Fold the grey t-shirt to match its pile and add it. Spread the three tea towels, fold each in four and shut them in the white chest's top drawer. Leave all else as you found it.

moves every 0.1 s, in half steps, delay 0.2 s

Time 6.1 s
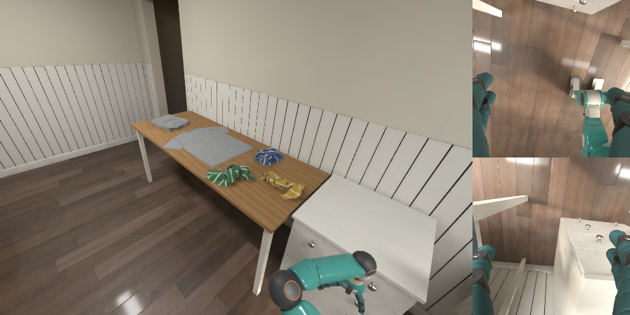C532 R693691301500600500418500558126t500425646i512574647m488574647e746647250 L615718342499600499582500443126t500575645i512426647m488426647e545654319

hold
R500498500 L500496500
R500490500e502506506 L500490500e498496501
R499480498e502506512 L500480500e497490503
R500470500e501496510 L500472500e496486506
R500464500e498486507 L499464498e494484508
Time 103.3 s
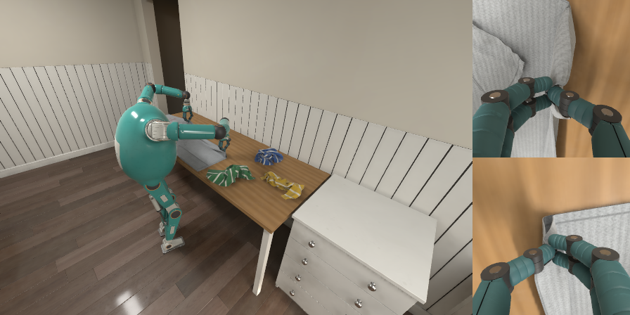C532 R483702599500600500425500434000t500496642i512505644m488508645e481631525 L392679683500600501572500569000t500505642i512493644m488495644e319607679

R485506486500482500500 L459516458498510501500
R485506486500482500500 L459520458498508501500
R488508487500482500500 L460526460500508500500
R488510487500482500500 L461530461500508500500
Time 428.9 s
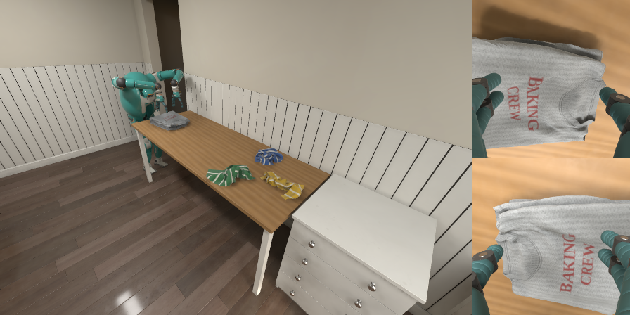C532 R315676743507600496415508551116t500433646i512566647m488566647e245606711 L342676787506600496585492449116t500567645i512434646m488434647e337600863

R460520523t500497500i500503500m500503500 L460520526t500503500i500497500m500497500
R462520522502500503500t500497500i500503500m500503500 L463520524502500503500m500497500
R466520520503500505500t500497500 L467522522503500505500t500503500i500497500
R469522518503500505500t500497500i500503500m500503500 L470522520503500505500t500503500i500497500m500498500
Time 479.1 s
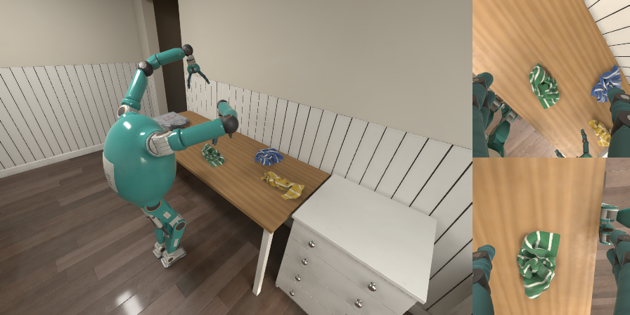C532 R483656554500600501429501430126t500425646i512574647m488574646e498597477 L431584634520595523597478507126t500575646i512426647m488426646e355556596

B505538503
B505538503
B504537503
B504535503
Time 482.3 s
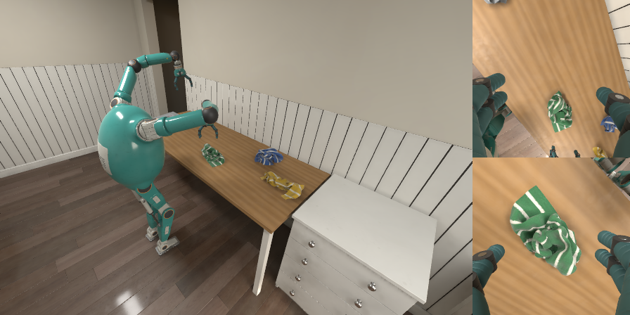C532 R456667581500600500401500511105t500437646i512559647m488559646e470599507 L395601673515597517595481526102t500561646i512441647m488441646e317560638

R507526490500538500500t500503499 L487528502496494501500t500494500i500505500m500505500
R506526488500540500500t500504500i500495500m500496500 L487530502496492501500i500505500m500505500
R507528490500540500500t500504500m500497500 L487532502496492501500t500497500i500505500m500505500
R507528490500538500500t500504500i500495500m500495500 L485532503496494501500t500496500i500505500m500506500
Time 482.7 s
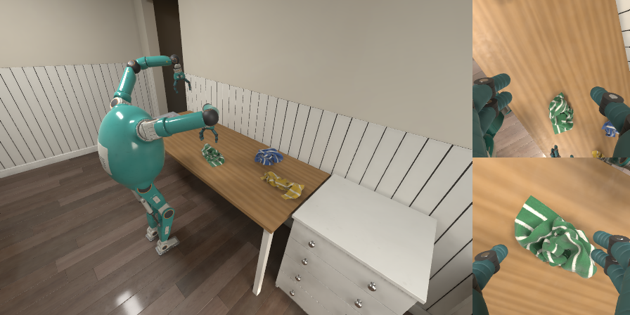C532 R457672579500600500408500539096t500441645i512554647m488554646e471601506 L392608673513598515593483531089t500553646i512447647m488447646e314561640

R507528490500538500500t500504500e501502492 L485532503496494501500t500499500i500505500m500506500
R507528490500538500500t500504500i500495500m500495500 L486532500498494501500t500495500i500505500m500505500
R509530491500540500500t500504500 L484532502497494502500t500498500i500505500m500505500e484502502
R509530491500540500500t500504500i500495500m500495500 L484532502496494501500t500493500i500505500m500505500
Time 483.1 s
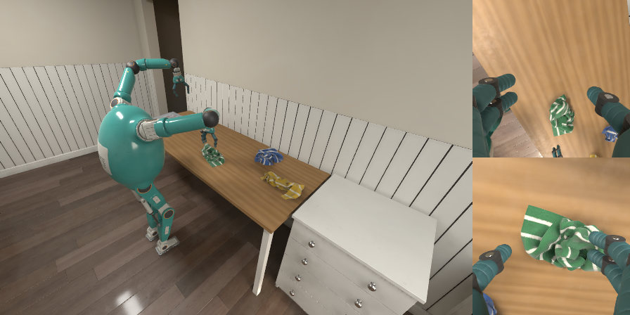C532 R459679577500600500423500564086t500446645i512549647m488549646e471602504 L389615673511598514592484536080t500550646i512453647m488454646e311563642

R509530491500538500500t500504500 L484534502496494501500t500492500i500505500m500505500
R507532493500538500500t500504500i500495500m500495500 L482536503496492501500i500505500m500505500
R507530493502538499500t500504500 L482534503496492501500t500498500i500505500m500505500
R507532493500538500500t500504500i500495500m500496500 L484534502495490503500t500496500i500505500m500505500
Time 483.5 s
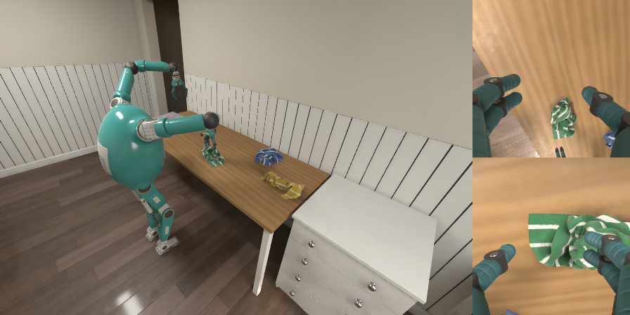C532 R460684575500600500442500582078t500450645i512545647m488545646e471604504 L386621673510599511590486540068t500543646i512458647m488459646e309564643

R510534493500540500500t500504500i500497500m500497500 L481536501493484505500t500495500i500504500
R511538495500540500500t500504500i500496500m500495500 L478538501493480505500i500505500m500504500e488522518
R510540497500538500500t500505500i500497500e503512505 L474540501493480505500t500499500i500501500m500501500e484522519
R510542497500538500500t500505500i500495500m500495500 L471542501493480505500t500495500i500504500m500504500e485514510
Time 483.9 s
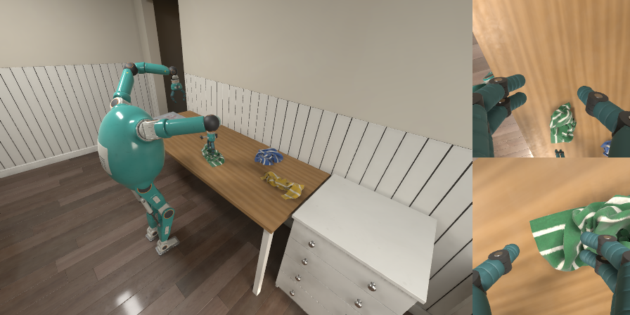C532 R462693573500600500473500596068t500455645i512540647m488540646e472609503 L381630674507599508585490551057t500538646i512464647m488464646e306567646

R513540501502538499500t500505500 L471536501492480503500t500497500m500503500e486510508
R513546498500538500500t500505500i500496500m500496500 L470540499493480505500t500497500e484518512
R512546499500536500500t500505500 L473542500493482505500t500492498i500506499m500506499
R511532505502530499500t500502500i500498500 L476528500495484503500t500498500i500501500m500501500
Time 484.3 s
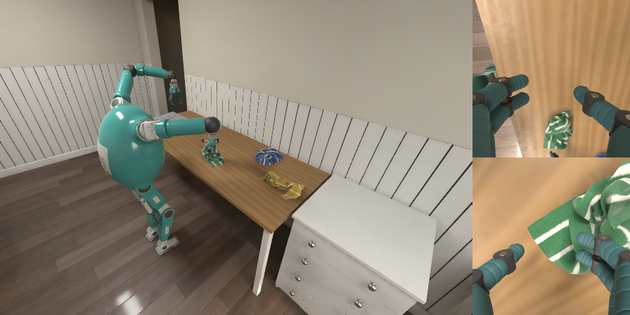C532 R465703573499600500501500600058t500461645i512536647m488536646e473613505 L374640673502600503577496564051t500535646i512467647m488467646e302571649

R506534498500524500500t500506499i500494499m500494499 L478534501493488505500t500494499i500504500m500504500
R507522500500516500500t500502500i500498500m500499500 L486520500497492502500t500501501i500500501m500500501
R506510501500508500500t500507499i500495499m500495499 L493508500e492510506
R500504500t500500501i500501501m500502501 L497502500500498500500i500499500m500499500
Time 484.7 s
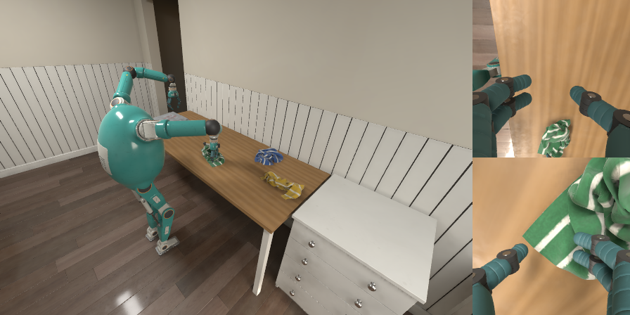C532 R467709573500600500520500598048t500466645i512532646m488531646e473616506 L370645673500600500570500571042t500529645i512470647m488470646e300573650

Lt500501500
hold
Rt500499500i500501500m500501500
R499502496
R499506491
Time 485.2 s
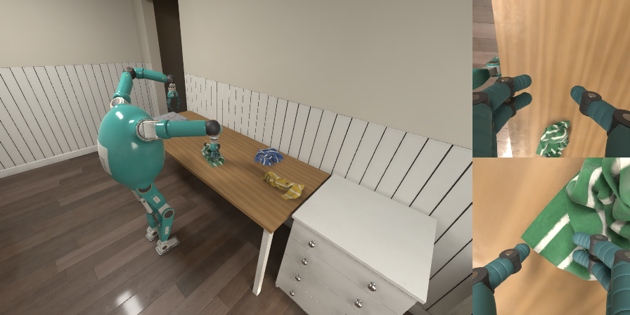C532 R467709573500600500521500598049t500466646i512532647m488533647e473616507 L369645673500600500570500572045t500531646i512470647m488470646e299574651

R499510488
R501514487
R499516488
R499518491
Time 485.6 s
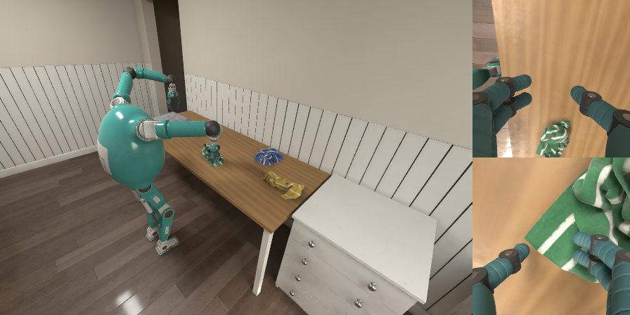C532 R467711571500600500521500598050t500466646i512533647m488533647e473617505 L369645673500600500570500572045t500531646i512469647m488470646e299574651

R499518496
R502518499
R500514500
R500510500
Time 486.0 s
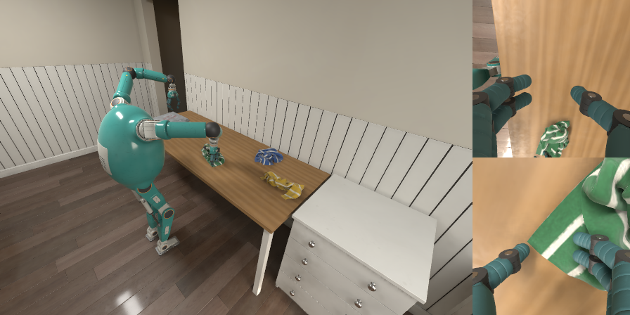C532 R467715570500600500521500598050t500466646i512533647m488533647e473619505 L369645673500600500570500572045t500531646i512469647m488470646e299574651

hold
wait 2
R500502500
R500504500
R500504500
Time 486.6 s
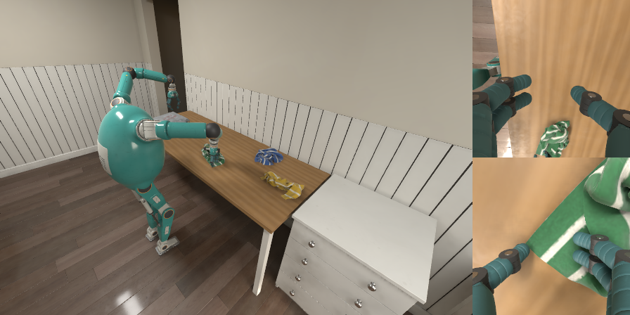C532 R467717570500600500521500598050t500466646i512533647m488533647e473620505 L369645673500600500570500572045t500531646i512469647m488470646e299574651

R500506500
hold
Ri500501500
hold
Ri500502500
hold
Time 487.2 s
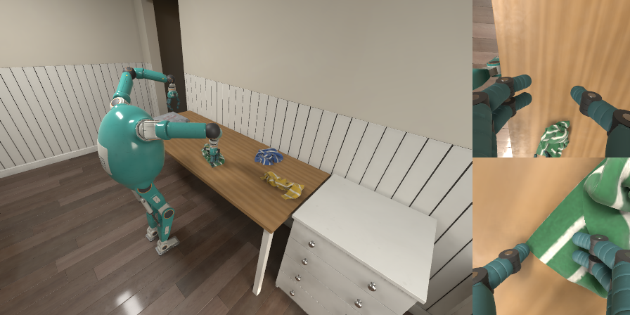C532 R467717570500600501521499598049t500466646i512532646m488532646e473620505 L369645673500600500570500572045t500531646i512469647m488470646e299574651

hold
Rt500503499i500499500m500499500
Rt500508499i500494500m500495500
Rt500513497i500491499m500491499
Rt500513497i500489498m500489498
Rt500511497i500490498m500489498
R500504497t500505500i500494500m500493500
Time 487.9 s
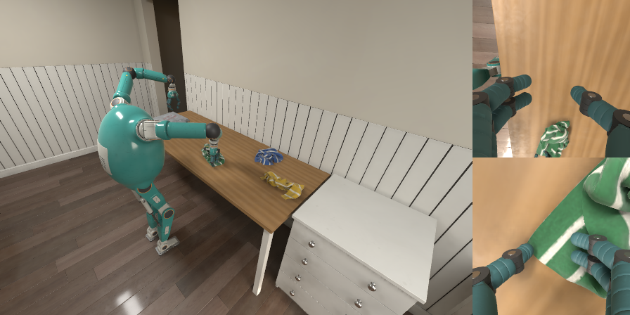C532 R467717570500600501521499598034t500476644i512527646m488527646e473620505 L369645673500600500570500572045t500531646i512469647m488470646e299574651

Rt500501501m500497501
R499504498t500498502i500499501
hold
Rt500498501i500500501m500501501
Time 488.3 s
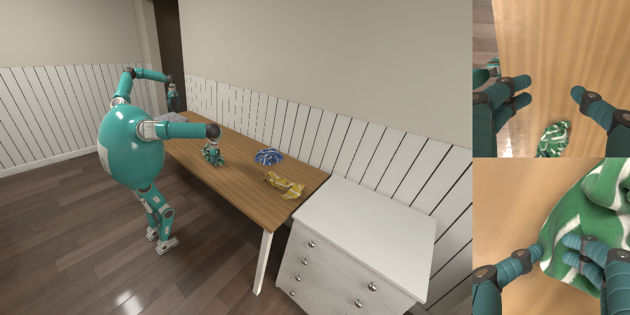C532 R467718570500600501521499598021t500482643i512520645m488519645e473620505 L369645673500600500570500572045t500531646i512469647m488470646e299574651

R500506497i500501501
Rt500495501i500503501m500503501
Rt500493502i500505501m500505501
Rt500493502m500506502
R499504498t500493502i500506502m500506502
Rt500493502i500506502m500506502
Rt500498501i500501501m500502501
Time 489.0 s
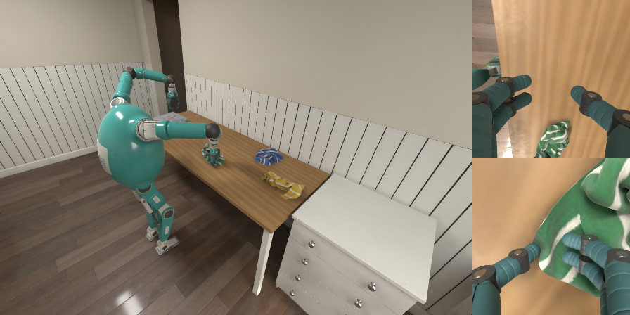C532 R467717570500600500521500598027t500478644i512522646m488521646e473620505 L369645673500600500570500572045t500531646i512469647m488470646e299574651

Rt500502500i500499500m500499500
R500504500t500506498i500496499m500496499
Rt500509497i500494498m500493498
Rt500511497i500492498m500491498
Rt500509497i500492498m500492498
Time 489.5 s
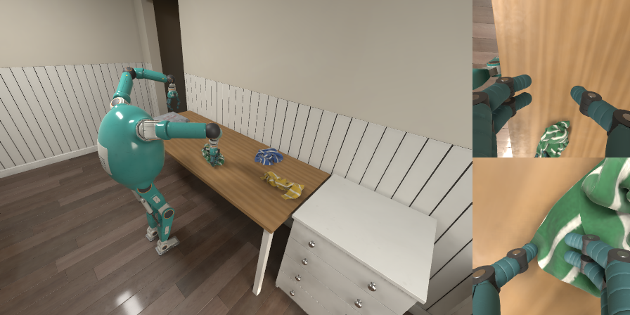C532 R467717570500600500521500598026t500478644i512522646m488521646e473620505 L369645673500600500570500572045t500531646i512469647m488470646e299574651

R502502499t500507498i500494499m500494499
R500504500t500502500i500497500m500497500
Rt500499502i500500501m500500501
R500504500t500497503m500502502
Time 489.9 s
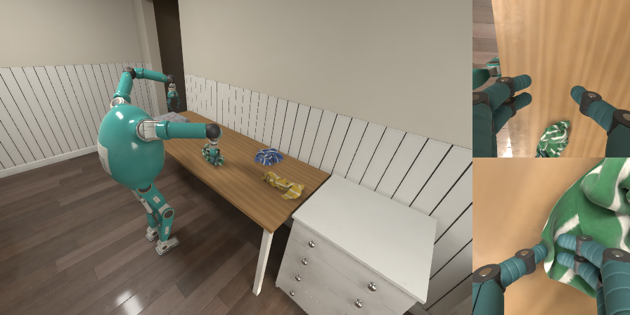C532 R467718570500600500521500598007t500489641i512514644m488512644e473620505 L369645673500600500570500572045t500531646i512469647m488470646e299574651

Rt500497502i500502502
R499506498t500497502
hold
Rt500495502i500503502m500504502
Rt500497501m500502501
R499506498t500501501i500500501m500500501
R500504500t500505499i500497500m500497500
Rt500509497i500494498m500494498
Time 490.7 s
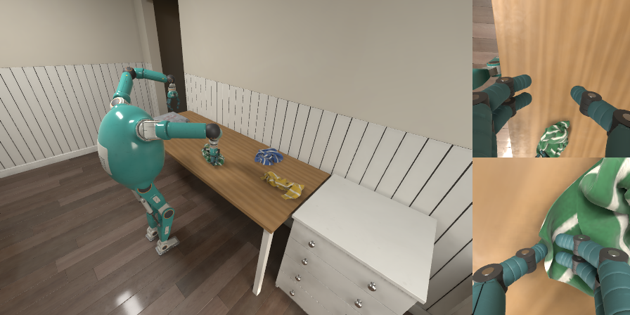C532 R467718570500600500521500598008t500487643i512513645m488512645e473620505 L369645673500600500570500572045t500531646i512469647m488470646e299574651

Rt500509497i500493498m500493498
R500504497m500494498
Rt500505498i500495499
Rt500505498m500495499
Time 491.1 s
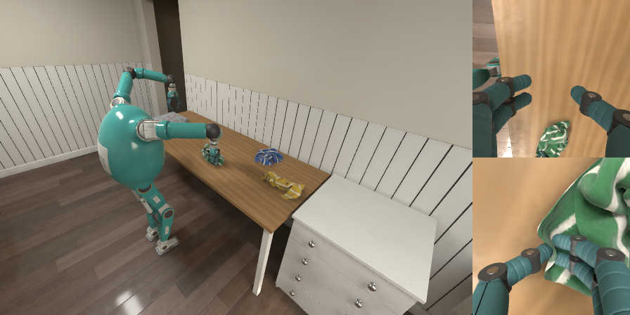C532 R467718570500600500521500598000t500493642i512509644m488508644e473620505 L369645673500600500570500572045t500531646i512469647m488470646e299574651

R499504498
R499506498t500506498i500495499m500494499
hold
Rm500494498
R500506497t500507497i500495498
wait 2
R500486503 L500494500
R499472506
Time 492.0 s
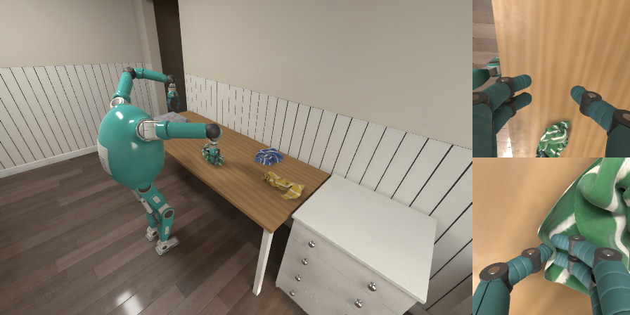C532 R467718570500600501521499598000t500493643i512508645m488507645e473620505 L369645673500600500570500572045t500531646i512469647m488470646e299574651

R500456510502500499500i500494498m500494498
R498450511500502500500
R498442514502508499500
R496438515502514499500t500507497
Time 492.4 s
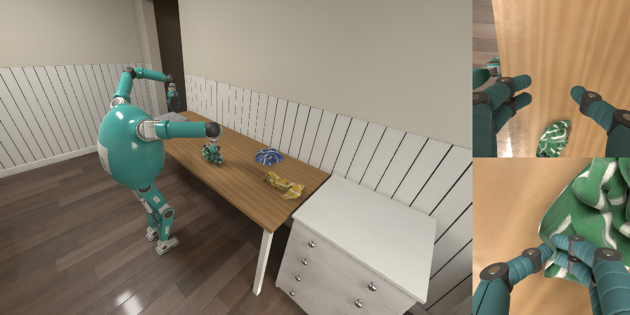C532 R467711571500600501521499598000t500493643i512508645m488507645e473618505 L369645673500600500570500572045t500531646i512469647m488470646e299574651

R496436518502516499500
R494436519502518499500t500508497m500493498e495466503
R494438519502518499500e495466503
R491438519502518499500m500493497e495470503
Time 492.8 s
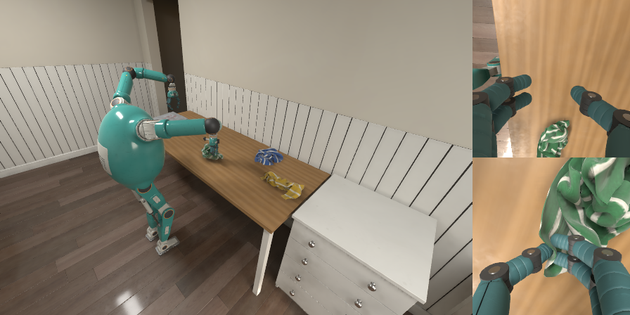C532 R466695576501600502532497595000t500494643i512508645m488507645e472610504 L369645673500600500570500572045t500531646i512469647m488470646e299574651

R489440520502516499500i500493498m500492497e495474506
R493438522503516498500t500508496e495472506
R492438523503518498500i500493497
R491440521502518499500t500509496
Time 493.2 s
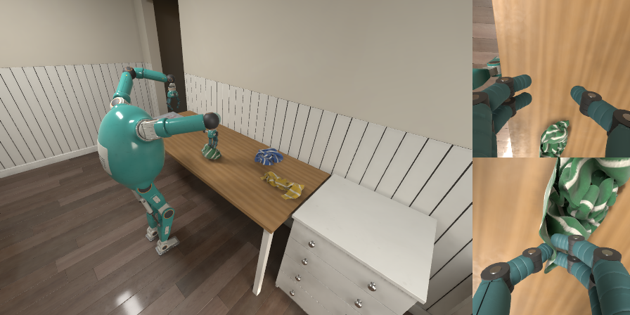C532 R464682580503600504544495590000t500494643i512507645m488507646e471603505 L369644673500600500570500572045t500531646i512469647m488470646e299574650

R491436521502518499500i500493497
R491438521502516499500
R489440523503516498500
R490438524503518498500
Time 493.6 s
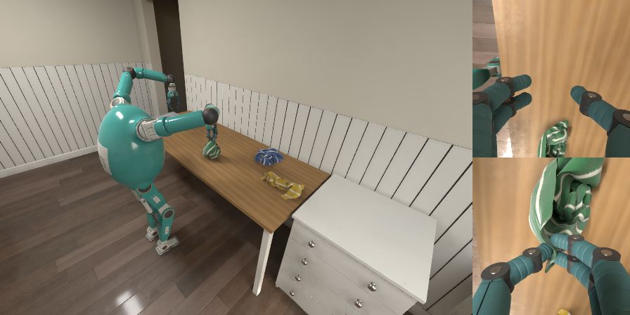C532 R462668585505600505555493583000t500494644i512507645m488507646e470598508 L369645673500600500570500572045t500531646i512469647m488470646e299574651

R492438523503516498500
R491438521506514498500e488468511
R491438521506512498500
R492440520506510498500
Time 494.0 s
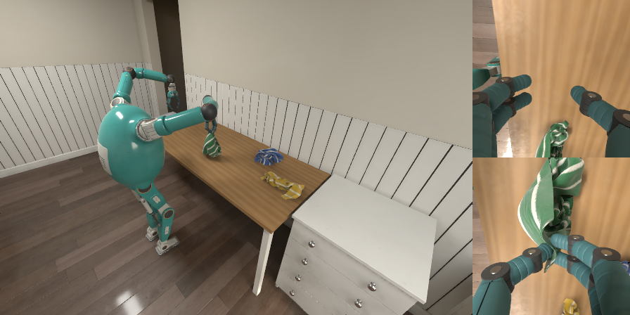C532 R460656589507600507564490576000t500494644i512507645m488507646e468594510 L369645673500600500570500572045t500531646i512469647m488470646e299574651

R492438523508510497500
R492438523507512495500
R489440523507512495500
R491440521508510497500
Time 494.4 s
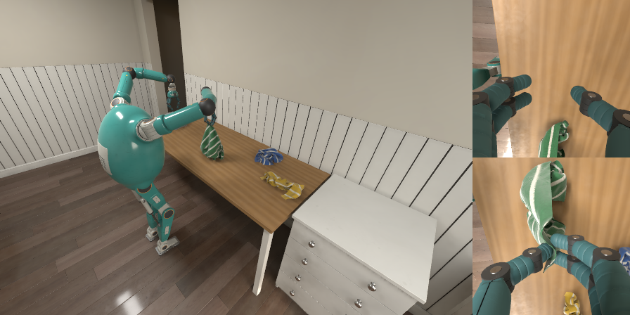C532 R458641595510599512571484569000t500494644i512507645m488507646e465587513 L369645673500600500570500572045t500531646i512469647m488470646e299574651

R492440523508510497500e484472512
R492440523508512497500e481470518
R489438523508512497500e481472518
R489440523506510498500e481474518 L500502500
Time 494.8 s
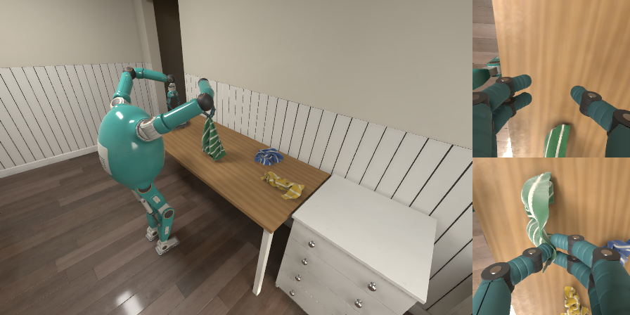C532 R456628600514598516576479562000t500494644i512507645m488507646e462581516 L369644673500600500570500572045t500531646i512469647m488470646e299574651

R490438524508510497500
R490440524508512497500
R490440524507512495500
R490438524507510495500
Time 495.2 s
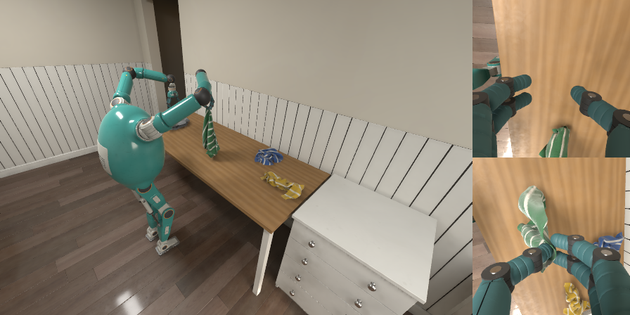C532 R454614605517596520580474554000t500494644i512507645m488507646e457575521 L369645673500600500570500572045t500531646i512469647m488470646e299574651

R490438524508510497500
R489440525508512497500
R490440524508512497500
R490442524508510497500
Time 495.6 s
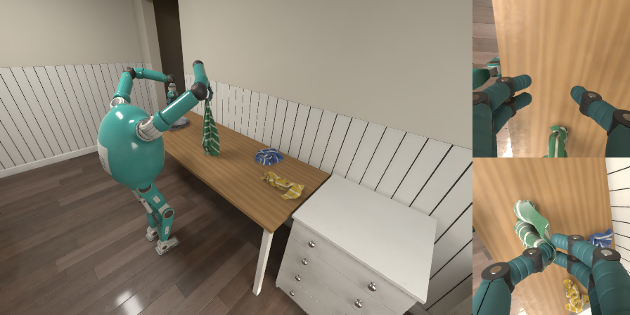C532 R452601610522595523584470546000t500494644i512507646m488507646e452570526 L369645673500600500570500572045t500531646i512469647m488470646e299574651

R489446523505510497500e465474520
R489454520505510497500
R493464515505506497500
R497474510503504498500
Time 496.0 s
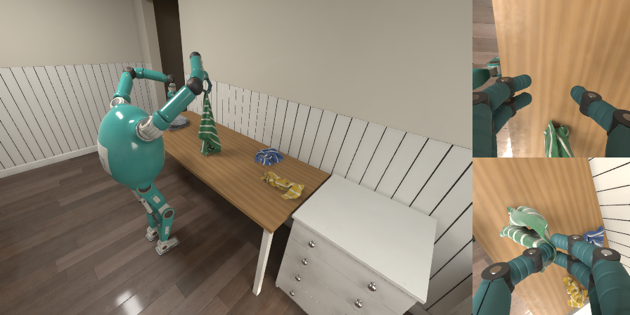C532 R450589615526593526586466538000t500494644i512507646m488507646e445565532 L369645673500600500570500572045t500531646i512469647m488470646e299574650

R499486506
hold
R500500500
hold
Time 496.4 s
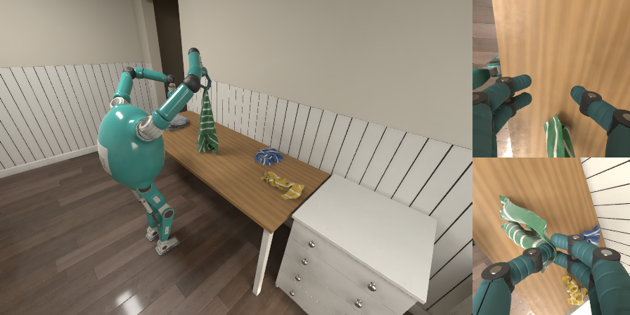C532 R449586617527593527587465536000t500494644i512507646m488507646e443564533 L369645673500600500570500572045t500531646i512469647m488470646e299574650

hold
hold
R501502502
R502504503
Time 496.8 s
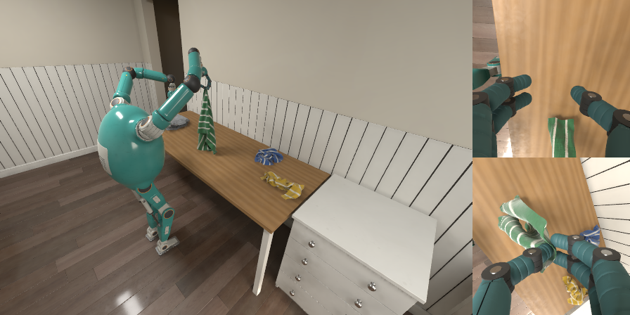C532 R449586616527593527586465536000t500494644i512507646m488507646e443564533 L369645673500600500570500572045t500531646i512469647m488470646e299574650

hold
R500502500
hold
R500500500
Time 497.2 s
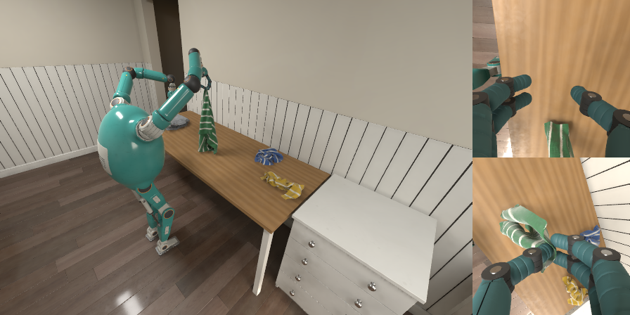C532 R450586617527593527586465536000t500494644i512507646m488507646e443564534 L369645673500600500570500572045t500531646i512469647m488470646e299574650

hold
hold
hold
hold
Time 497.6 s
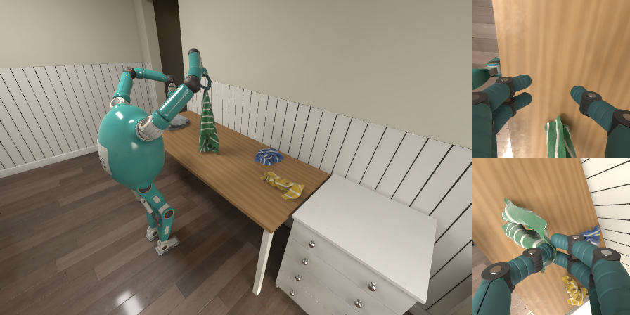C532 R450587617527593527586465536000t500494644i512507646m488507646e443564533 L369645673500600500570500572045t500531646i512469647m488470646e299574650

hold
hold
hold
hold
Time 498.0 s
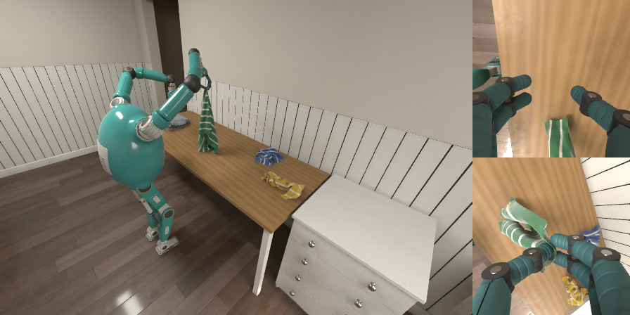C532 R450587617527593527586465536000t500494644i512507646m488507646e443564533 L369645673500600500570500572045t500531646i512469647m488470646e299574650

hold
hold
hold
hold
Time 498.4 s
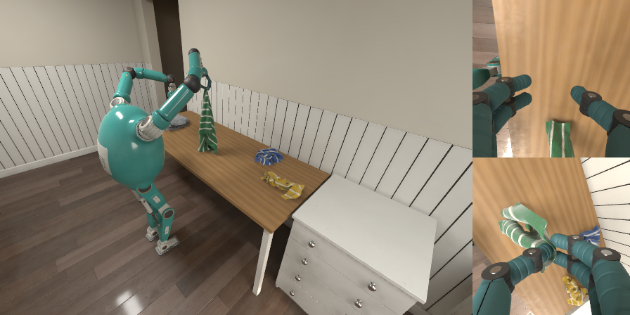C532 R449587617527593527586465536000t500494644i512507646m488507646e443564534 L369645673500600500570500572045t500531646i512469647m488470646e299574650

hold
hold
hold
hold
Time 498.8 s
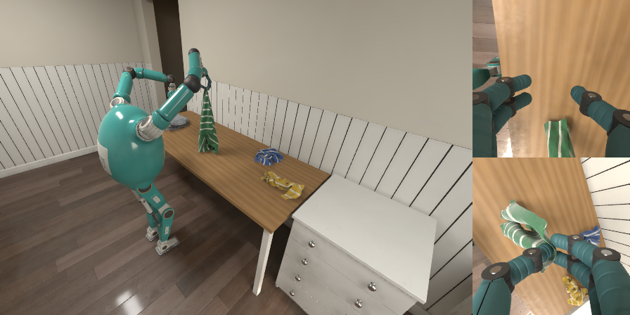C532 R449587617527593527586465536000t500494644i512507646m488507646e443564534 L369645673500600500570500572045t500531646i512469647m488470646e299574650

hold
hold
hold
hold
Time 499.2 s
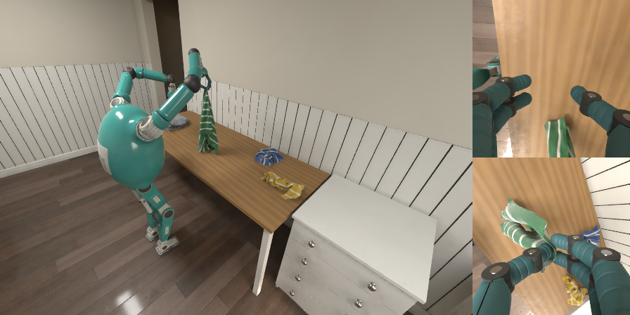C532 R449587617527593527586465536000t500494644i512507646m488507646e443564534 L369645673500600500570500572045t500531646i512469647m488470646e299574650

hold
hold
hold
hold
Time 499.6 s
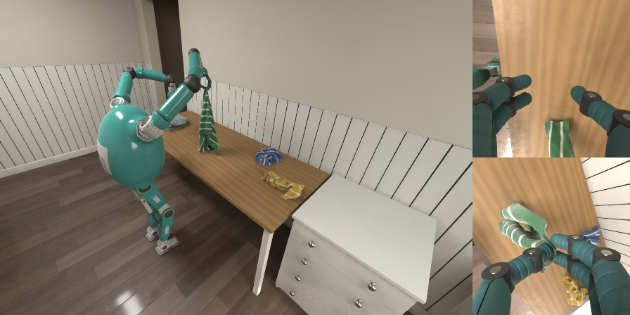C532 R449587617527593527586465536000t500494644i512507646m488507646e443564534 L369645673500600500570500572045t500531646i512469647m488470646e299574650

hold
hold
hold
hold
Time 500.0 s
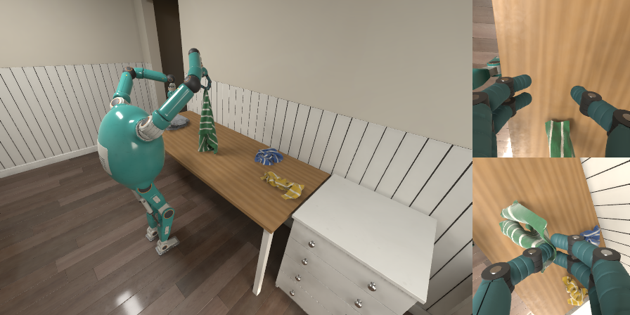C532 R450587617527593527586465536000t500494644i512507646m488507646e443564534 L369645673500600500570500572045t500531646i512469647m488470646e299574650

hold
hold
hold
hold
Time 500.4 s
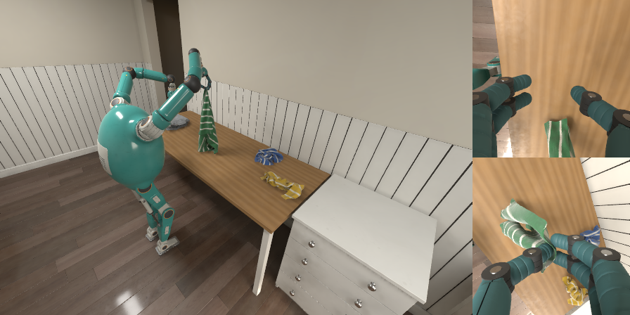C532 R450587617527593527586465536000t500494644i512507646m488507646e443564534 L369645673500600500570500572045t500531646i512469647m488470646e299574650

hold
hold
hold
hold
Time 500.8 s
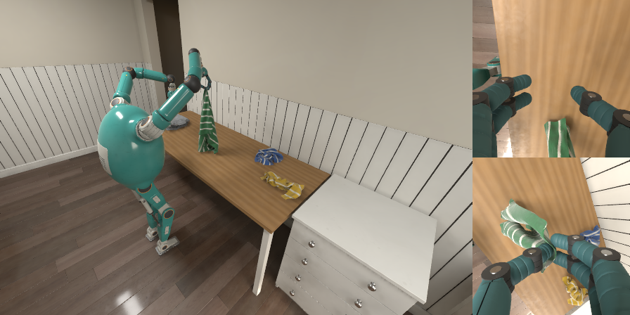C532 R450587617527593527586465536000t500494644i512507646m488507646e443564534 L369645673500600500570500572045t500531646i512469647m488470646e299574650

hold
hold
hold
hold
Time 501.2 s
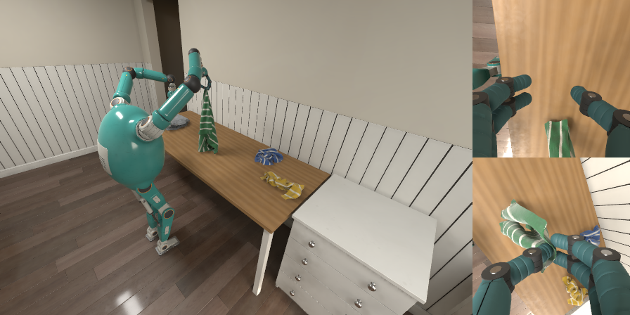C532 R449587617527593527586465536000t500494644i512507646m488507646e443564534 L369645673500600500570500572045t500531646i512469647m488470646e299574650

hold
hold
hold
R502508496 L508504494502494499500
R505516494500500503500 L516510488502490499500
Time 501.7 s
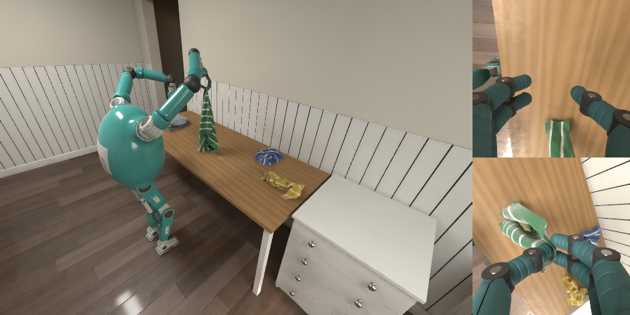C532 R449587617527593527586465536000t500494644i512507646m488507646e443564534 L369645673500600500570500572045t500531646i512469647m488470646e299574650

R512524489 L524518483500486500500
R514528488500500503500 L531526481499482498500
R514532485 L535530480499478498500
R516534484498500501500 L537530479500476500500
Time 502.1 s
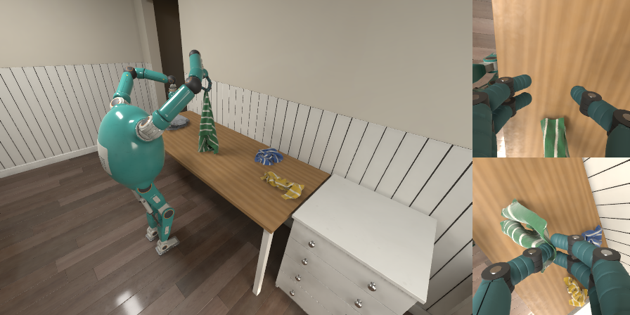C532 R451590615526593526587466536000t500494644i512507646m488507646e447566531 L373648671500600501563499577045t500531646i512469647m488470646e303574651

R517536483498500504500 L537530479500476500500
R519536482 L534530478499476498500
R521536481497500502500 L532528480499478498500
R519534482497500502500e515510477 L531526481500482500500
